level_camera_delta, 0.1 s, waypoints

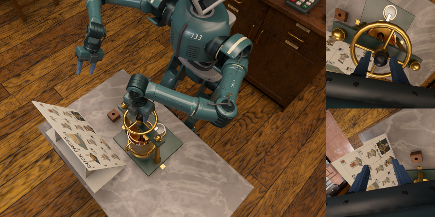R -323 909 722, -36 87 -34, 75 49 45, 50. L -58 868 473, 0 100 1, 82 1 -57, 42. Base. Camera 1178, 3 86 51, 100 -4 0

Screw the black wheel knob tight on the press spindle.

R501500499500499499500 L500496500500498500500 B500500500
